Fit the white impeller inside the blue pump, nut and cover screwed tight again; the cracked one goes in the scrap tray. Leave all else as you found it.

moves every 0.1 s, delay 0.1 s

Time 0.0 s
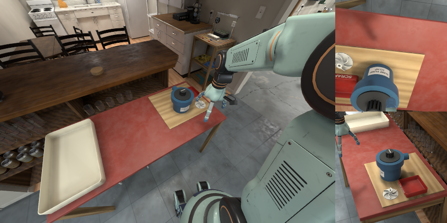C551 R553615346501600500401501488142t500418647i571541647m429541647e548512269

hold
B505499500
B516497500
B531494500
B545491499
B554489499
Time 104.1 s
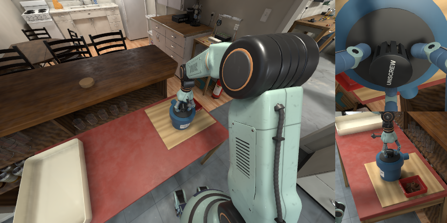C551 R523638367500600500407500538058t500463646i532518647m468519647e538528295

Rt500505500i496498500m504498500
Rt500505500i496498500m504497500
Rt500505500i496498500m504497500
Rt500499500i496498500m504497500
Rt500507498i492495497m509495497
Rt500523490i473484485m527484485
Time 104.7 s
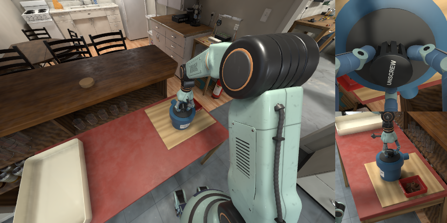C551 R523637367500600500407500538046t500468647i527516647m473515647e538528295

Rt500537480i459476469m541477469
Rt500540476i455475463m544475463
R500499500500512500500i456475464
R500499500500532500500t500538477m543474464
R500499500500547500500
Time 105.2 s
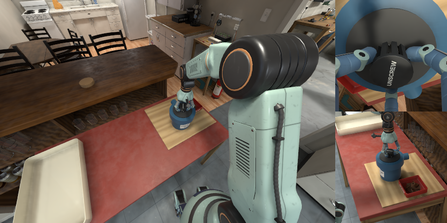C551 R523638367500600500418500557041t500472645i525515646m476515646e538528295

R500499500500551500500
R500499501499551500500
R500499501499551500500
R500499500500552500500
R500499500500552500500
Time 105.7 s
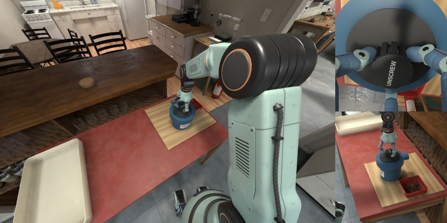C551 R523638367500600500490500599041t500472645i525515646m476514645e538528295

R500499501500552500500
R500499501499553500500
R500499501499552500500
R500499501500552500500
R500499500500552500500
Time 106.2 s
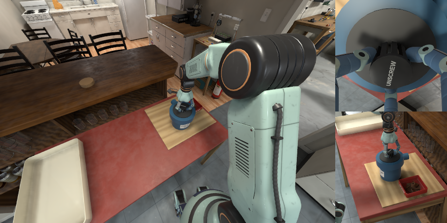C551 R523638367501600500576500565041t500471645i524515645m475514646e538528295

R500499500500551501500
R500499500500552501500
R500499500500551500500
R500499500499548500500
R500499501499541501500
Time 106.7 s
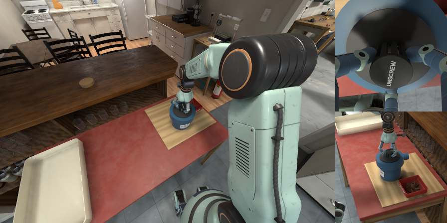C551 R523638367500600500595499468041t500472645i525514645m476515646e538528295

R501499501500533501500
R501499501500526500500
R500499501500521500500
R501499502500517500500i452479464m537469466
R502499503500512500500t500537478i449482464m534467467
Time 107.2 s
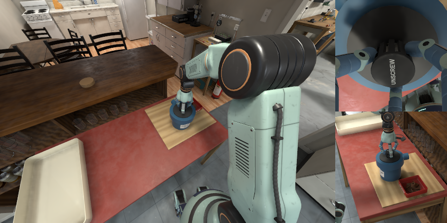C551 R523638366500600500571499430042t500472645i532508645m483520645e538528295

R503499503500507500500i447484464m531465467
hold
Ri447486464m530462467
Ri449487464m533461465
Rt500521491i469491485m522476485
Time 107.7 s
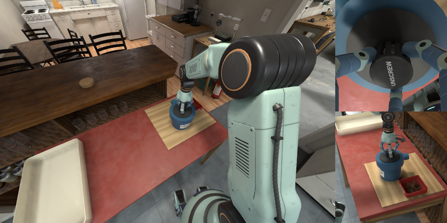C551 R523638367500600500568500427042t500471645i528508645m480521645e538528295

Rt500501500i501500500m501500500
Rt500498500i502501500m499501500
Rt500496500i504502500m498502500
Rt500490500i508507500m489503500
Rt500485500i509512501m484504500
Rt500490501i506511501m485500501
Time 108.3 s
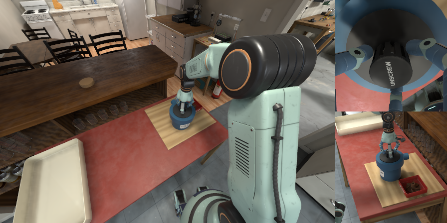C551 R523638367500600500567500426062t500461646i536514646m470525646e538528295

Rm492498500
Ri500503500m497497500
hold
R500497500i500501500
R500490500
R500483500
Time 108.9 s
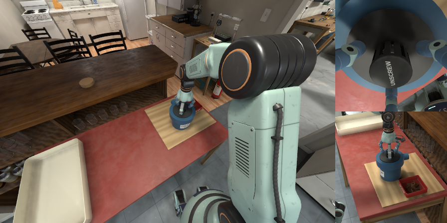C551 R523638367500600500567499426072t500456647i538521647m462522646e538528295

R500476500
R501471495
R502467488
R504468482
R505474477
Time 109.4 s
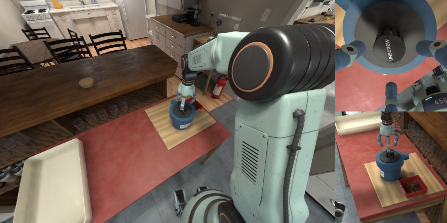C551 R524624365500600500567500426072t500456647i538521647m462522646e540523288

R505481478
R503487482
R502493489
R501497496
hold
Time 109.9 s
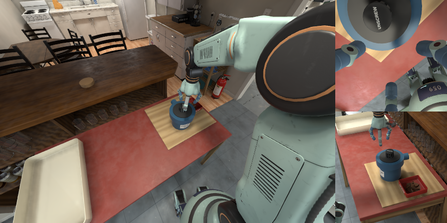C551 R526614355500600500567500426072t500456647i538521647m462522646e542516277

hold
hold
hold
hold
hold
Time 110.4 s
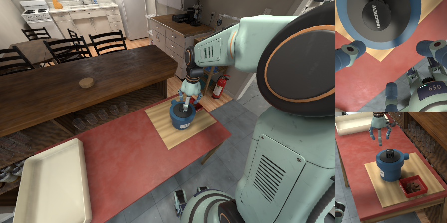C551 R526614355500600500567499426072t500456647i538521647m462522646e542516277

hold
hold
hold
hold
